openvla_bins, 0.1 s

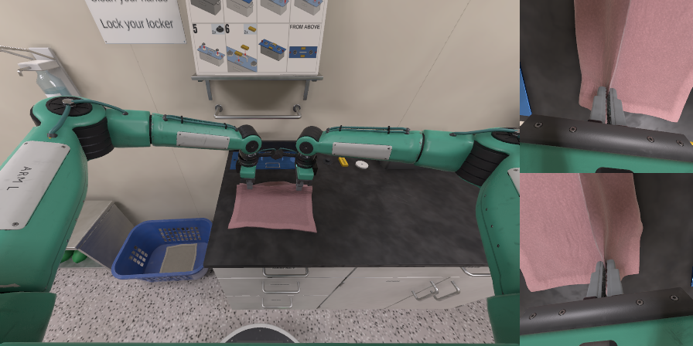R 151 52 670, 0 72 70, 6 -70 72, 4. L -39 47 675, -1 72 69, -6 69 -72, 4. Base. Head 0 41. Camera 537, 0 -75 -66

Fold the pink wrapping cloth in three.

128 128 122 132 128 128 0 128 128 121 132 128 128 0 128 128 128 128 128
